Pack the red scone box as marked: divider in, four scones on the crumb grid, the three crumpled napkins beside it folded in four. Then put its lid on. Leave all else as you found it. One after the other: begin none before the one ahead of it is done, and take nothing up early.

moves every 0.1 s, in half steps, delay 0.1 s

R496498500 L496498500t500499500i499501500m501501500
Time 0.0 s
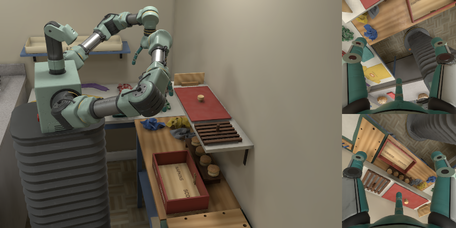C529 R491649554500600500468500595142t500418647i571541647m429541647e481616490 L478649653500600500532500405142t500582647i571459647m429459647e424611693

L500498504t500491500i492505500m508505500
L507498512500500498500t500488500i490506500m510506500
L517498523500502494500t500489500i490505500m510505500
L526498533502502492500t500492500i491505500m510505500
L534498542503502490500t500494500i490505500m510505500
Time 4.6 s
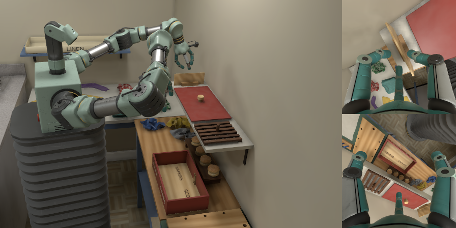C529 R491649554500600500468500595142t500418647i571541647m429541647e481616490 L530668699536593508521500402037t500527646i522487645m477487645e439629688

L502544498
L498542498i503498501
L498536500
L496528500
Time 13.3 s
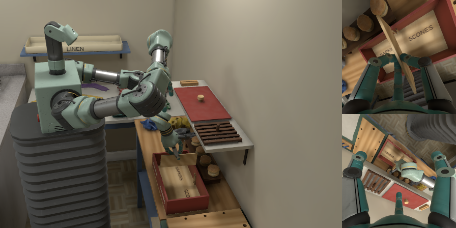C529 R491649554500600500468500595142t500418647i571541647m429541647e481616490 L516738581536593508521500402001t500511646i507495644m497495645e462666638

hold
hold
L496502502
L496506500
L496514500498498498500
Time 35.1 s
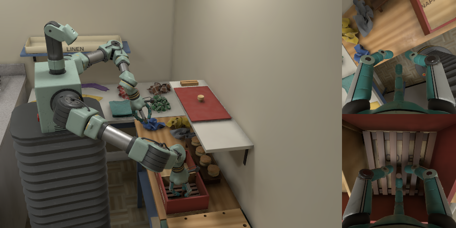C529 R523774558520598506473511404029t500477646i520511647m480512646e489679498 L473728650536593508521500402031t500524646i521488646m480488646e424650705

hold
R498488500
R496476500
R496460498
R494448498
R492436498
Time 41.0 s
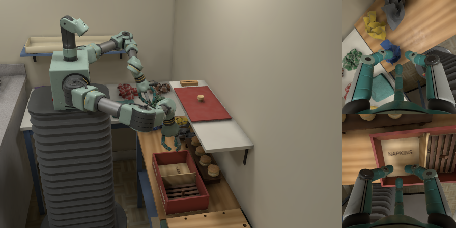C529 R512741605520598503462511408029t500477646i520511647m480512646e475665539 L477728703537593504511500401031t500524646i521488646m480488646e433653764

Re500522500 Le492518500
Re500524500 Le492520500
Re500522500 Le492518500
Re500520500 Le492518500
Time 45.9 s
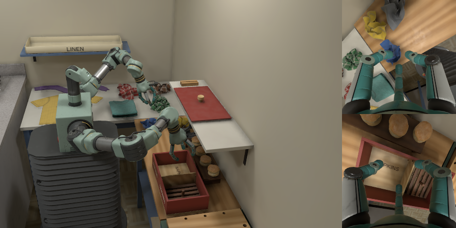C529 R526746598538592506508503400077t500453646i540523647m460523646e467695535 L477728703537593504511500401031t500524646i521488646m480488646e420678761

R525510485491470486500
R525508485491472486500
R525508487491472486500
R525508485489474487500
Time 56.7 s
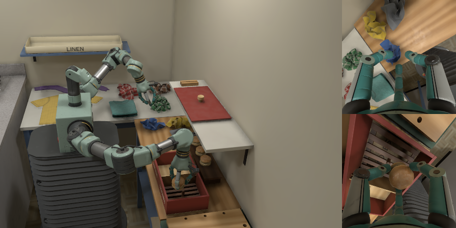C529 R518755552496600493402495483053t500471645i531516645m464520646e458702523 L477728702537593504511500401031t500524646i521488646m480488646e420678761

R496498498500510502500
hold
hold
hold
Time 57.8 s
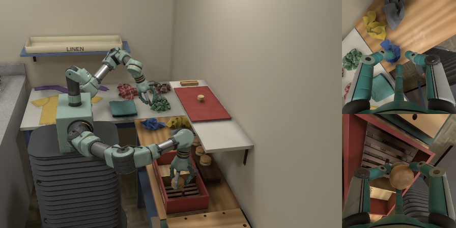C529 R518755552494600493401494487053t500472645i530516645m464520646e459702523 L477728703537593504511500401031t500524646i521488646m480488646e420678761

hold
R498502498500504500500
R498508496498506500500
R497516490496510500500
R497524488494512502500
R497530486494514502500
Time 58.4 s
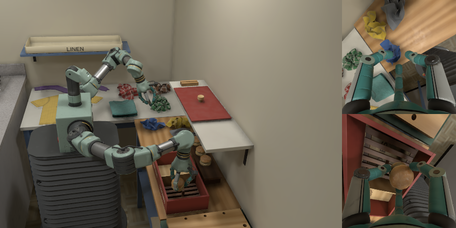C529 R518756551494600492401493490053t500472645i530516645m464520646e459703523 L477728703537593504511500401031t500524646i521488646m480488646e420678761

R497536486492516502500
R497538490490518503500e513508509
R496540492488518505500
R496538498486516507500
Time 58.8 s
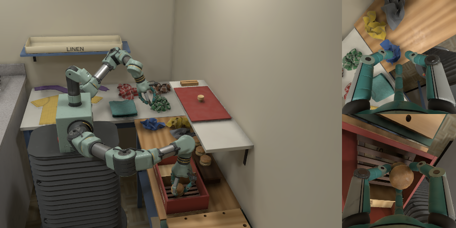C529 R518764548491599488400491501053t500472645i530516645m464520646e460705524 L477728702537593504511500401031t500524646i521488646m480488646e420678761

R496538500484514507500
R498532502484512507500
R498528500486512507500
R496520502490510505500
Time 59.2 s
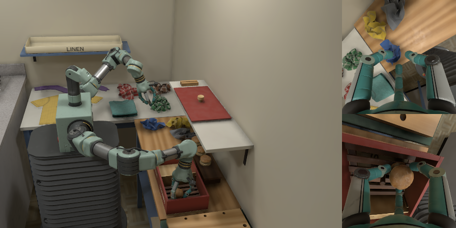C529 R517770548485597480401487511053t500472645i530516645m464520646e464707527 L477728703537593504511500401031t500524646i521488646m480488646e420678761

R496514500492506504500
R496506502
hold
hold
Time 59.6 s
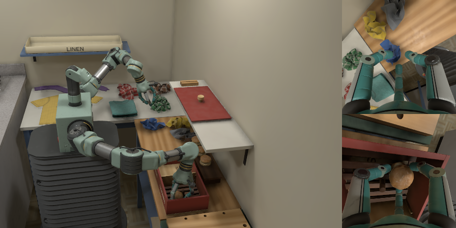C529 R517773548482596477402485515053t500472645i530516645m464520646e465707529 L477728703537593504511500401031t500524646i521488646m480488646e420678761

hold
Rt500502500i497498500m502499500
Rt500499500i499500500m501500500
Rt500498500i501501500m499501500
R498498500500502500500t500497500i503501500m497501500
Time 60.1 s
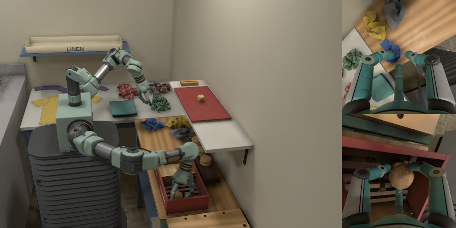C529 R517773548482596477402485515055t500470646i531517646m464521646e466707529 L477728703537593504511500401031t500524646i521488646m480488646e420678761

Rt500497500i504502500m496502500
Rt500490500i505503500m495503500
Rt500490501
Rt500492501i503503501m500500501
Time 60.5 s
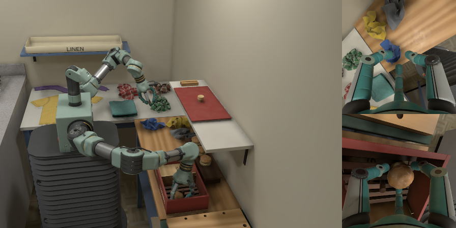C529 R517774548482596477402485516063t500466646i534518646m461522646e466707529 L477728703537593504511500401031t500524646i521488646m480488646e420678761

Rm503499501
Rt500498500m504498500
hold
hold
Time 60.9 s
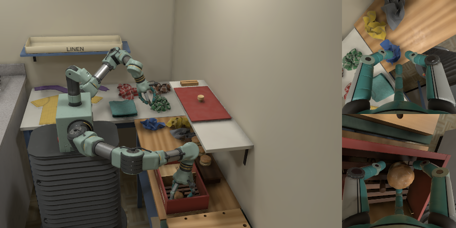C529 R517774548482596477402485516070t500458646i537521647m462522646e466707529 L477728703537593504511500401031t500524646i521488646m480488646e420678761

R498484502504500496500
R498470502508500494500
R498450504515498487500
R498438508519496485500
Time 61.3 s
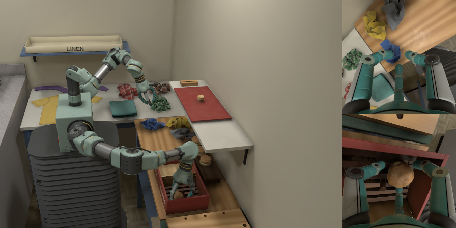C529 R517772548483596479402486515070t500457646i537521647m462522646e465707528 L477728703537593504511500401031t500524646i521488646m480488646e420678761

R501426516523490481500
R504422528523486481500
R506430542521482477500
R507444556517480475500
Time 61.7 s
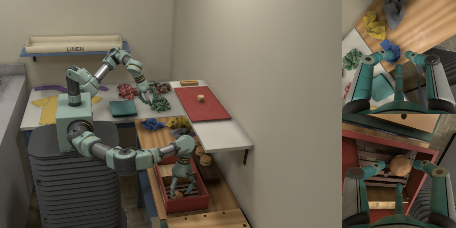C529 R518761550494599490401495510070t500457646i537521647m463522646e459704523 L477728702537593504511500401031t500524646i521488646m480488646e420678761

R510460568512482471500
R510468572510484471500
R507480554507490478500
R504488530
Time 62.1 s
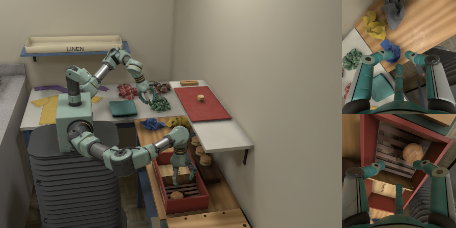C529 R521752563513599500401513498070t500457646i537521647m463522646e457704521 L477728703537593504511500401031t500524646i521488646m480488646e420678761

hold
hold
hold
R504492528501496490500t500497500i502502500m497501500
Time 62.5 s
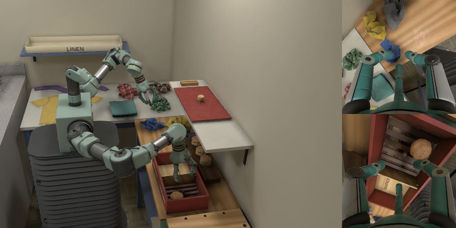C529 R522752565516599501401516497070t500457646i537521647m463522646e457704521 L477728703537593504511500401031t500524646i521488646m480488646e420678761

R509488558505492482500
R515484581507488474500
R515486587506488472500
R517490587506488470500i501500500
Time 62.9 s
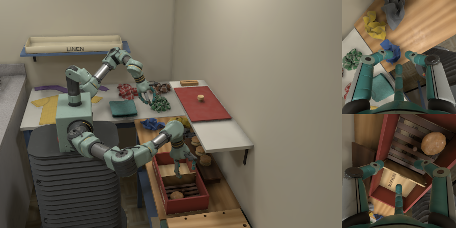C529 R524750574526596504404526493075t500454646i539523647m460523646e459705523 L477728703537593504511500401031t500524646i521488646m480488646e420678761

R519496587506490472500
R519500587505490476500
R519502587503492478500
R519504587501494478500
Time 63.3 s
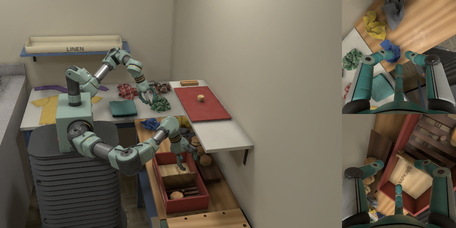C529 R529750591542590509411543487075t500454646i540523647m460523646e464706528 L477728703537593504511500401031t500524646i521488646m480488646e420678761

R521506585501494478500
R525506583503494478500
R534510576503494478500
R548514563503494478500
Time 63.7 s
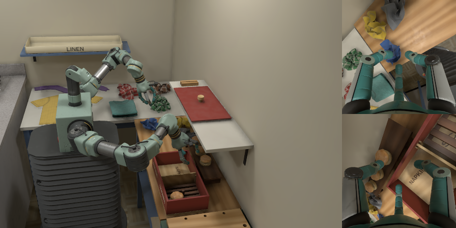C529 R534751605553584511417554485075t500454646i540523647m460523646e471707536 L477728703537593504511500401031t500524646i521488646m480488646e420678761

R561518549501494480500e530516542
R564520532501496484500
R561522521501498488500
R549518511504500492500
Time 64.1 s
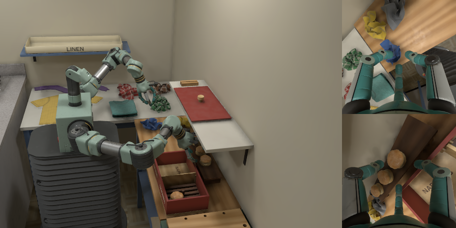C529 R545755612561578513423562483075t500454646i540523647m460523646e476710542 L477728703537593504511500401031t500524646i521488646m480488646e420678761

R536512504502500494500
R518504501
hold
R500498500
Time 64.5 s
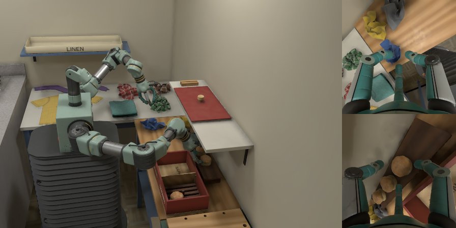C529 R550757613563577514425564483075t500454646i540523647m460523646e477712544 L477728703537593504511500401031t500524646i521488646m480488646e420678761

hold
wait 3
R500500502
R504504502500500502500
R508510506500500504500
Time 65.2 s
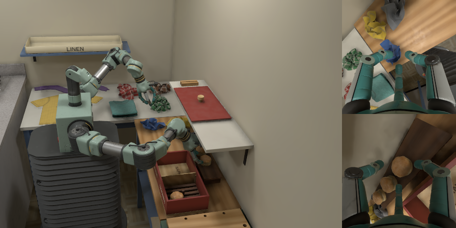C529 R551758613562577513425564483075t500454646i540523647m460523646e477713545 L477728703537593504511500401031t500524646i521488646m480488646e420678761

R512514505498500508500
R517518509499500510500
R519520509497500512500
R514522507497500512500
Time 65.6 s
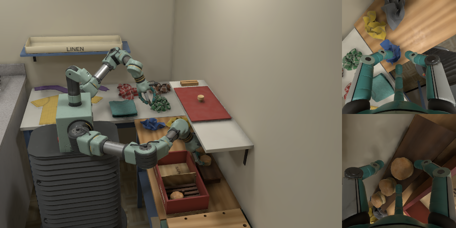C529 R553761614559580513422560483075t500454646i540523647m460523646e479713547 L477728703537593504511500401031t500524646i521488646m480488646e420678761

R510520505497500514500
R508518504497500514500
R506516502497500514500
R502512502497500514500
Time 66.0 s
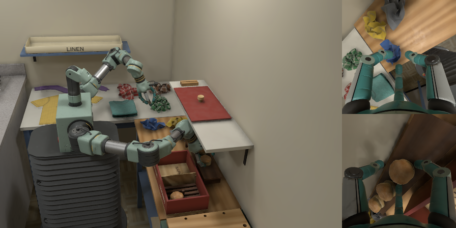C529 R555765615551585511417552482075t500454646i540523647m460523646e481714553 L477728703537593504511500401031t500524646i521488646m480488646e420678761

R500508500497500512500
R500504500497500510500
R500502500
R500500500498500504500
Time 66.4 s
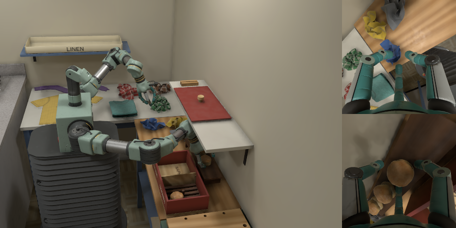C529 R556767615545589510413546481075t500454646i540523647m460523646e483714556 L477728703537593504511500401031t500524646i521488646m480488646e420678761

R498500500
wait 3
R498498500t500504500i496498500m504498500
Rt500505500
Ri495498500
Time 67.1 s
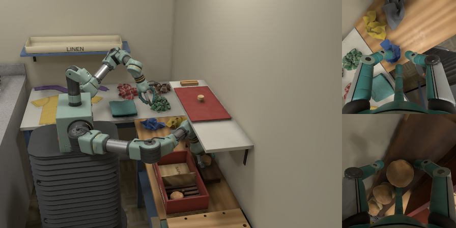C529 R556767615544589509413545481074t500455646i539522647m460522646e483714556 L477728703537593504511500401031t500524646i521488646m480488646e420678761

Rt500505500i495498500m504498500
Rt500505500i496498500m504498500
Rt500505500i496498500m504498500
Rt500505500i496497500m504498500
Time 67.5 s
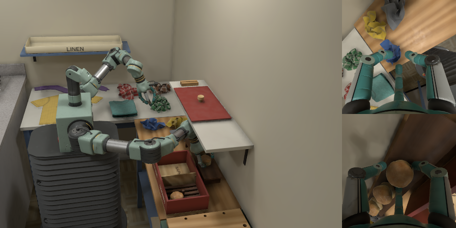C529 R556767615544589509413545481061t500462646i533519647m466519646e483714556 L477728703537593504511500401031t500524646i521488646m480488646e420678761

Rt500499500i500499500m504498500
Rt500501500i498499500m501500500
Rt500505499i494497498m505498499
Rt500508498i490495497m507496498
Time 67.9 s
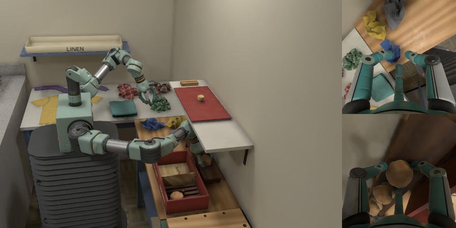C529 R556767615544589509413545481059t500463647i533519647m467519646e483714556 L477728703537593504511500401031t500524646i521488646m480488646e420678761

hold
Rm508495498
hold
hold
Ri493494498
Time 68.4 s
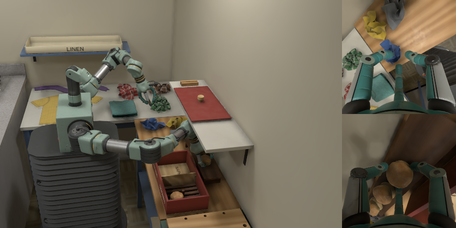C529 R556767615544589509413545481055t500465646i531519646m468518646e483714556 L477728703537593504511500401031t500524646i521488646m480488646e420678761

hold
R498496498
hold
hold
R496492498502500494500
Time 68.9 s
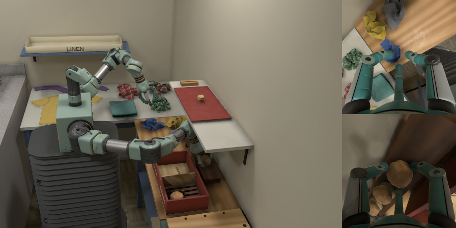C529 R556767615544589509413545481055t500465646i531518646m469518646e483714556 L477728703537593504511500401031t500524646i521488646m480488646e420678761

R496486498503500488500
R494478498505500478500
R490468497507500474500
R474454493506500470500
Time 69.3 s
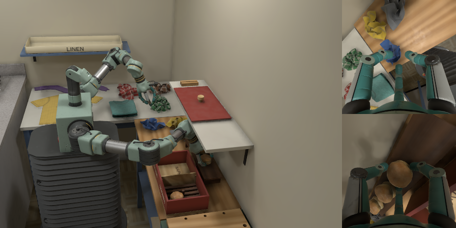C529 R556765615551585511417552482054t500465646i530517646m469517646e482714553 L477728703537593504511500401031t500524646i521488646m480488646e420678761

R459444486507500474500
R445444477505500482500
R438450467
R439460455500500504500
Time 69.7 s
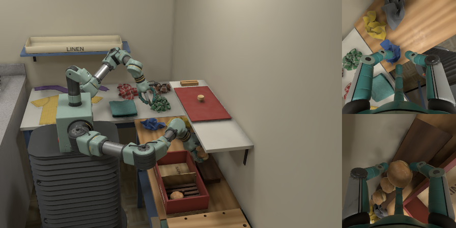C529 R548755611563576514425565484053t500465646i530517646m470517646e476712542 L477728703537593504511500401031t500524646i521488646m480488646e420678761

R445470447497498510500
R453480445491490515500
R457488446485480517500
R463490452483472517500i495497499m505496499
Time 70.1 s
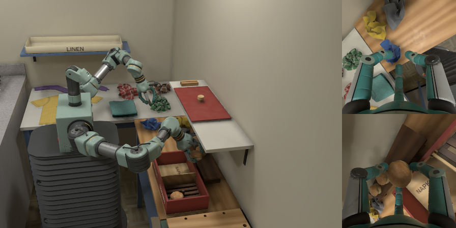C529 R540752603559580513423560480053t500465646i530517646m470517646e471709535 L477728703537593504511500401031t500524646i521488646m480488646e420678761

R467492456481468515500
R472494460481466515500
R474494463479464513500
R474494463479466515500
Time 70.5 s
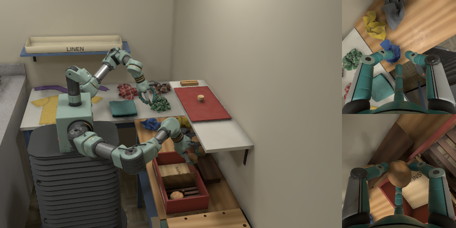C529 R534751596548587514423549459053t500465646i530517646m470517646e466707530 L477728703537593504511500401031t500524646i521488646m480488646e420678761

R476494467479466515500
R478496467479466515500
R480494469481466515500
R480496469481466515500
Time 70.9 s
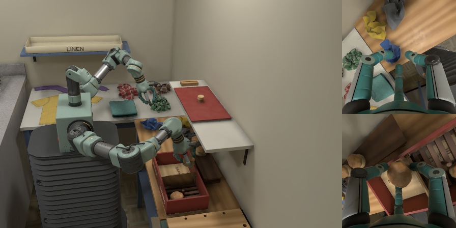C529 R530751589536593512431535436053t500466646i530517646m470517646e464704528 L477728703537593504511500401031t500524646i521488646m480488646e420678761

R480494471481466513500
R480496471479464513500
R480494473479464513500
R478496473485464513500
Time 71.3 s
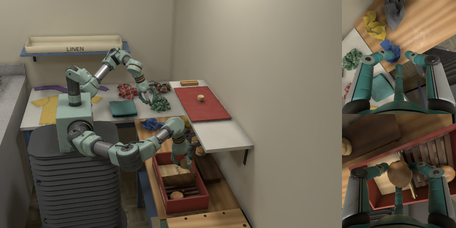C529 R526751584526596507444521420053t500466646i530517646m470517646e463701528 L477728703537593504511500401031t500524646i521488646m480488646e420678761

R478496473490462509500i495495499m505496498e490488493
R478500471494460508500
R480498469496458506500
R480500471496458508500
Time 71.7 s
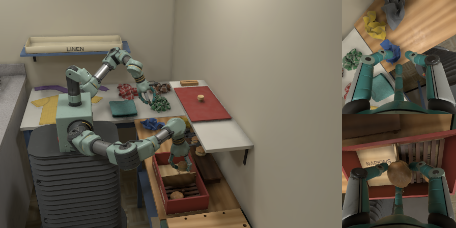C529 R523751579520598507461515409053t500465646i530517646m470516646e461700527 L477728703537593504511500401031t500524646i521488646m480488646e420678761

R480498471496458508500
R480500473496458508500
R480500473496458506500
R481502475496460506500
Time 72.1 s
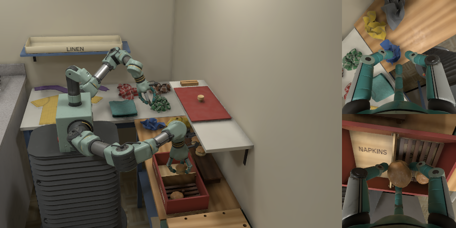C529 R520752574513599510485512402052t500465646i530516646m470516646e458700524 L477728703537593504511500401031t500524646i521488646m480488646e420678761

R483500475496460506500
R483500477496460508500
R483502477496458508500
R483504477496458508500
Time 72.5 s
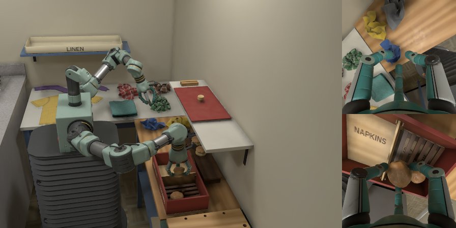C529 R517752570505599510512509401052t500465646i530516646m470516646e456700522 L477728703537593504511500401031t500524646i521488646m480488646e420678761

R485504477496458506500
R485502479496458506500
R485502481496458506500
R485502483496462506500
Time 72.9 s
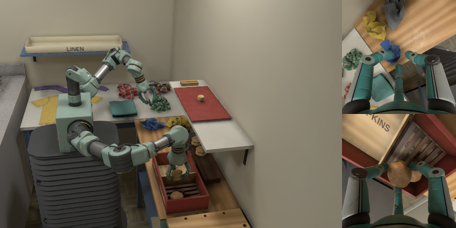C529 R514754565499600509536509407052t500465646i530516646m470516646e456699522 L477728703537593504511500401031t500524646i521488646m480488646e420678761

R487502485496466506500
R489502489496474504500
R494500492498480504500
hold
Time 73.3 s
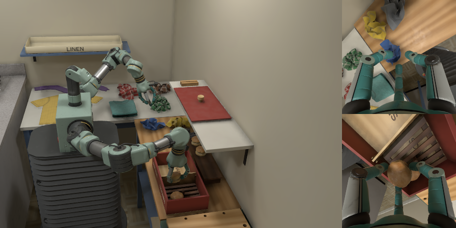C529 R513754563495600507550508414052t500465646i530516646m470516646e456699522 L477728703537593504511500401031t500524646i521488646m480488646e420678761

hold
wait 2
R494500500502498500500
R492504502504494502500
R488512503506492506500
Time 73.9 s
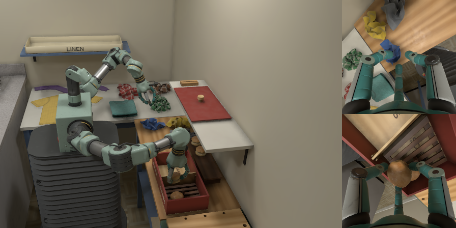C529 R512755563494600507553509416052t500465646i530516646m470516646e456699522 L477728703537593504511500401031t500524646i521488646m480488646e420678761

R486518505508490508500
R486524505513488509500
R486528505515486509500
R488532505515484509500
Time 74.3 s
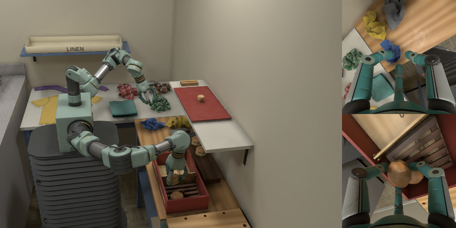C529 R510759564488599512558517420052t500465646i530516646m470516646e456702521 L477728703537593504511500401031t500524646i521488646m480488646e420678761

R488536503515484509500
R492540502515488511500
R494542502515492513500
R496540502513496513500
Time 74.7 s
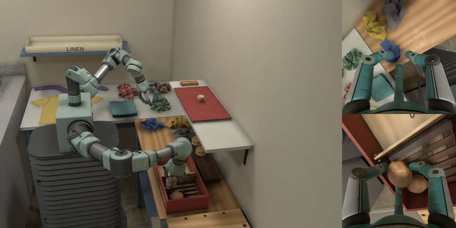C529 R509765564481596520563527427052t500465646i530516646m470516646e457706521 L477728703537593504511500401031t500524646i521488646m480488646e420678761

R496534502511500509500
R498526502508500508500
R496518502506500506500
hold
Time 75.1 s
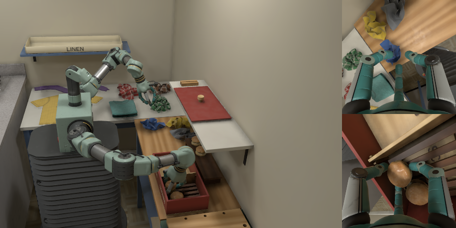C529 R508771564475594525562535430052t500465646i530516646m470516646e458709521 L477728703537593504511500401031t500524646i521488646m480488646e420678761

hold
R498498502
hold
hold
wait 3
